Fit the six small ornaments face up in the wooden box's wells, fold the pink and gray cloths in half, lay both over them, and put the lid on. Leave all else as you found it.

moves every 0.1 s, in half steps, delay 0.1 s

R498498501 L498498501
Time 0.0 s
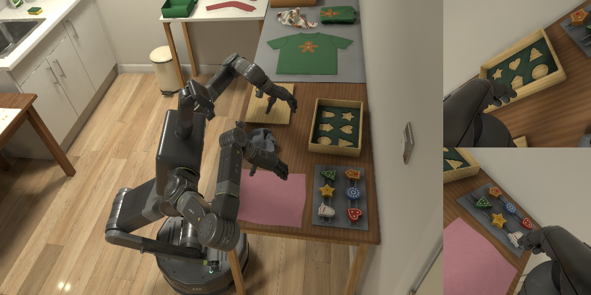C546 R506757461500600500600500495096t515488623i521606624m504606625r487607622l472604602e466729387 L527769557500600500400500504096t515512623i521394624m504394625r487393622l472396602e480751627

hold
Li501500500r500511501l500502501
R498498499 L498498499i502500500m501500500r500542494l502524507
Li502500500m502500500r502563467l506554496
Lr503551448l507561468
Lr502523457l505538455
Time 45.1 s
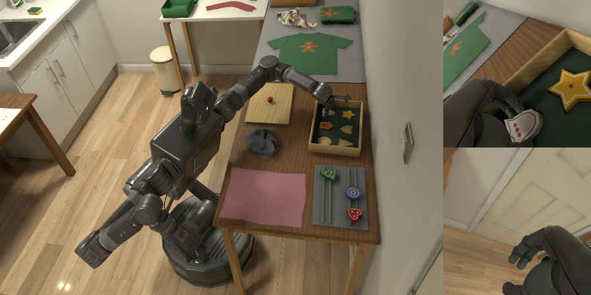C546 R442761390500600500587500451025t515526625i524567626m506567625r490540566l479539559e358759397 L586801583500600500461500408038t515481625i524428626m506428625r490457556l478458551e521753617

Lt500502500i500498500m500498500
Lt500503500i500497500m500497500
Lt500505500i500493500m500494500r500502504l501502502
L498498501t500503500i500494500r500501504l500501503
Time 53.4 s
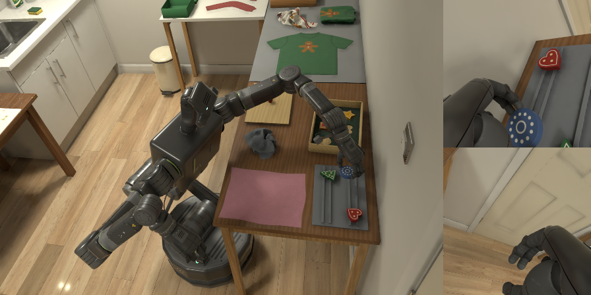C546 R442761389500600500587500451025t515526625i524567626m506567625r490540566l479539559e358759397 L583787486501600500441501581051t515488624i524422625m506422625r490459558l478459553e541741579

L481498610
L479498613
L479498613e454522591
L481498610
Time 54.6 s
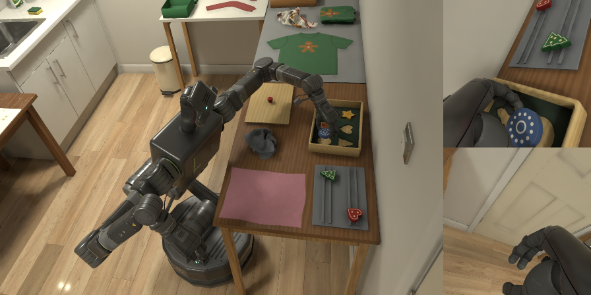C546 R442761390500600500587500451025t515526625i524567626m506567625r490540566l479539559e358759397 L574791540500600500441501581051t515488624i524422625m506422625r490458556l478458551e516758622

L498516501
hold
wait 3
L499498498
hold
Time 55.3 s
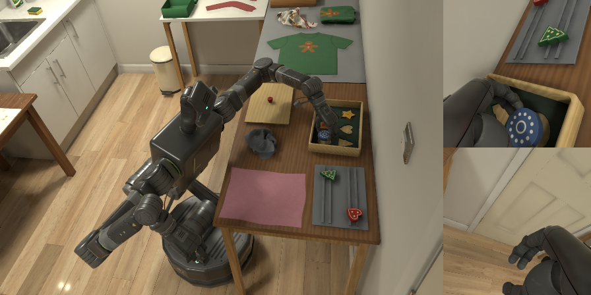C546 R442761389500600500587500451025t515526625i524567626m506567625r490540566l479539559e358759397 L574794540500600500441500581051t515488624i524422625m506422625r490458556l478458551e515759623

hold
L498498501
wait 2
L498510501
L498520499
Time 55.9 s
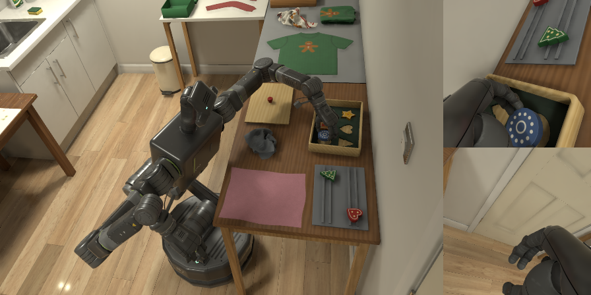C546 R442761389500600500587500451025t515526625i524567626m506567625r490540566l479539559e358759397 L574794540500600500441500581051t515488624i524422625m506422625r490458556l478458551e516759622

L498522501
L500514500
L500510500t500485499r500499499
L498508501
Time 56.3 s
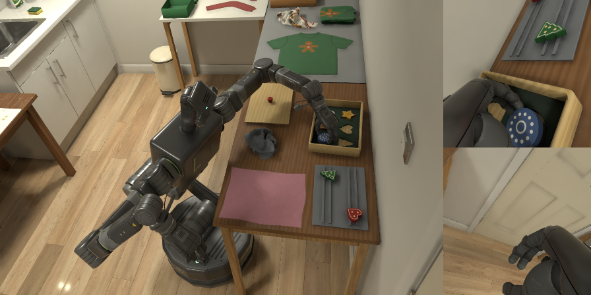C546 R442761389500600500587500451025t515526625i524567626m506567625r490540566l479539559e358759397 L574798540500600500441500581051t515488624i524422625m506422625r490458556l478458551e515759623

L498508501
L498508501
L498506501
hold
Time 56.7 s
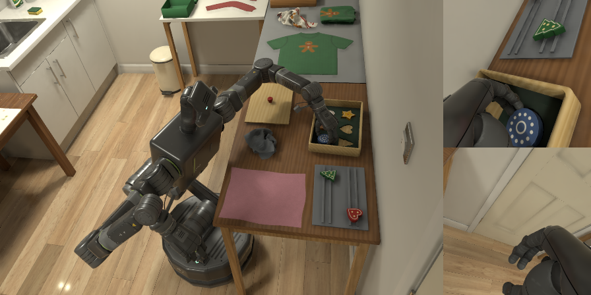C546 R442761389500600500587500451025t515526625i524567626m506567625r490540566l479539559e358759397 L574801540500600500441500581051t515488625i524422625m506422625r490457556l478458551e515760623

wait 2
Lt500492499i500503500m500505499
Lt500499500i500500501m500501500
Lt500501500i500499500m500499500
Lt500501500i500498500m500498500
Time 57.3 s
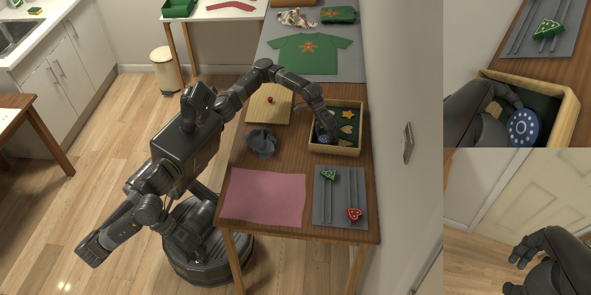C546 R442761389500600500587500451025t515526625i524567626m506567625r490540566l479539559e358759397 L574801540500600500441500581053t515490625i524421626m506421625r490457556l478458551e515760623

Lt500502500i500498499m500498500
Lt500503500i500497500m500497500
Lt500506500i500492500m500491500r500501504l501502502
Lt500504500m500492500r500501503l500501503
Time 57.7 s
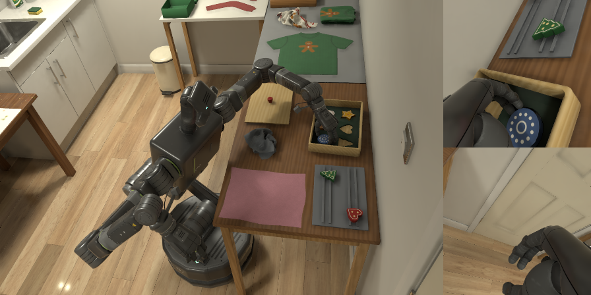C546 R442761389500600500587500451025t515526625i524567626m506567625r490540566l479539559e358759397 L574801540500600500441500581058t515492625i524419625m506419625r490457556l478458551e515760623

Lt500502500m500495500r500502507l501502506
Lr500501504l500500504
L500484500l500500502
L500462500r500500502l500500502
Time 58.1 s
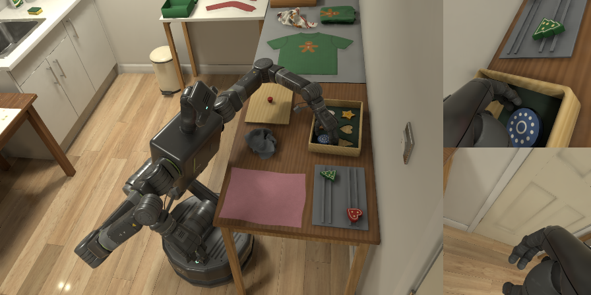C546 R442761389500600500587500451025t515526625i524567626m506567625r490540566l479539559e358759397 L574801540500600500441500581069t515495625i524412625m506412625r490459562l479460556e515760623

L500440487500502500500
L501432468500506500500r500500502
L503444439500510500500r500500502l500500501
Re500502500 L504468409500516500500e554456442
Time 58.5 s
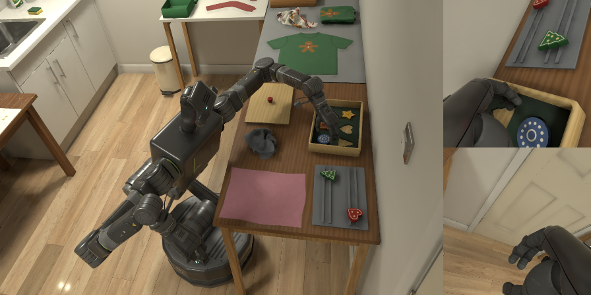C546 R442761390500600500587500451025t515526625i524567626m506567625r490540566l479539559e358759397 L574791537500600500442500582069t515495625i524412625m506412625r490459564l478460558e518757620

L507490389500518500500e560452428
L509498384500520500500l501501501e558456420
L507498385500520500500
L507498385499520498500
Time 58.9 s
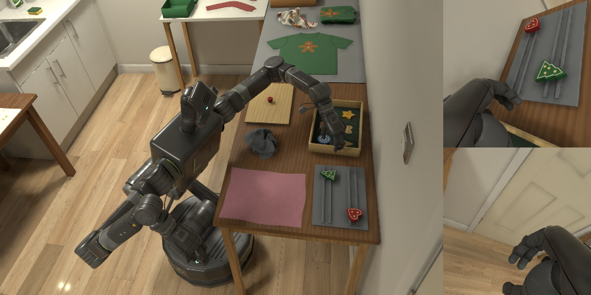C546 R442761389500600500587500451025t515526625i524567626m506567625r490540566l479539559e358759397 L576788514500600500454499589069t515495625i524412625m506412625r490459566l479461559e532747602

L507496385498520499500
L507498385498520499500
L508498387499520498500e535482394
L507498385500520500500
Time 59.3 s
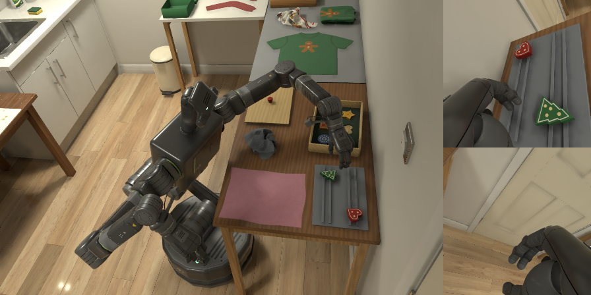C546 R442761389500600500587500451025t515526625i524567626m506567625r490540566l479539559e358759397 L577787493500600500466500594069t515495625i524412625m506412625r490459566l479461560e539744587

L507498385500520500500
L508498387498520499500
L508498387498520499500
L508498387499520498500e498510369
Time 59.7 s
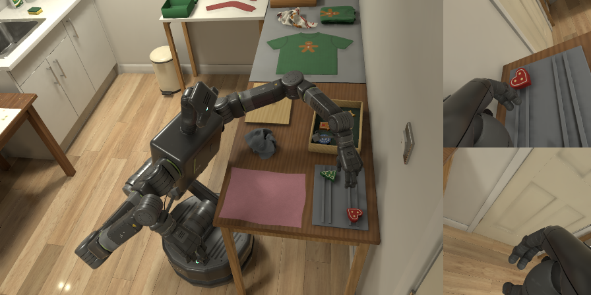C546 R442761389500600500587500451025t515526625i524567626m506567625r490540566l479539559e358759397 L579787470500600500479500598069t515495625i524412625m506412625r490459566l479461560e544743564

L507498391499520498500e487514366
L509500397499518498500e475518359
L506508415498516501500e468524372
L503524449
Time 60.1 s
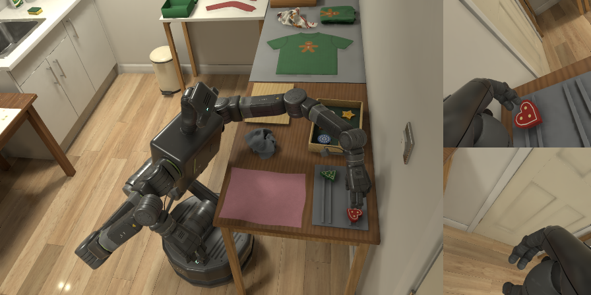C546 R442761389500600500587500451025t515526625i524567626m506567625r490540566l479539559e358759397 L581788445500600501495499600069t515495625i524412625m506412625r490459566l479461560e539747531

L502530479
L503516497
hold
hold
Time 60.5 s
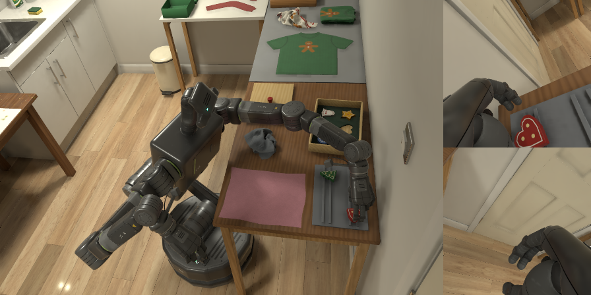C546 R442761389500600500587500451025t515526625i524567626m506567625r490540566l479539559e358759397 L581792439500600500497500600069t515495625i524412625m506412625r490459566l479461560e538750526

hold
hold
hold
L500498506
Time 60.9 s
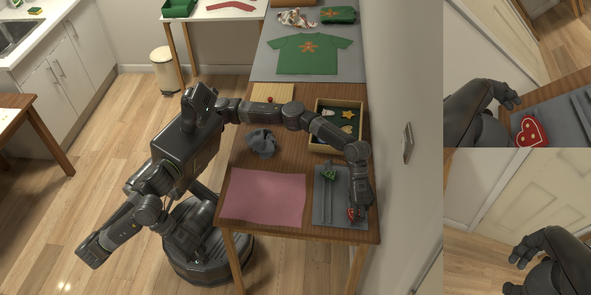C546 R442761389500600500587500451025t515526625i524567626m506567625r490540566l479539559e358759397 L581792439500600500497500600069t515495625i524412625m506412625r490459566l479461560e538750526

hold
L500498506
hold
hold
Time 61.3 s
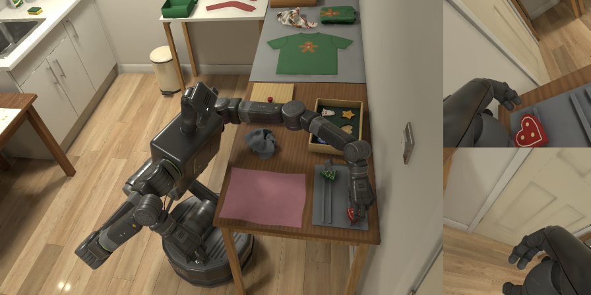C546 R442761389500600500587500451025t515526625i524567626m506567625r490540566l479539559e358759397 L581792440500600500497500600069t515495625i524412625m506412625r490459566l479461560e538750527

hold
L499512502t500499500
L501526502
L501536502
L499530502
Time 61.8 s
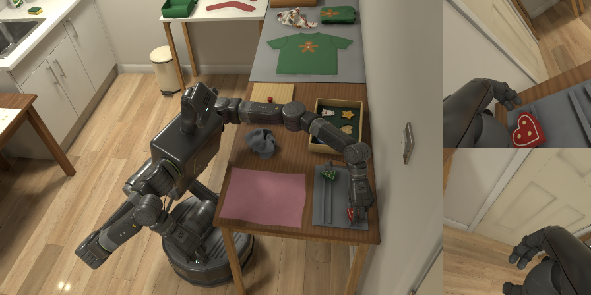C546 R442761389500600500587500451025t515526625i524567626m506567625r490540566l479539559e358759397 L581796440500600500497500600068t515495625i524412625m506412625r490459566l479461560e539752527

L497518503
L499504502
hold
hold
hold
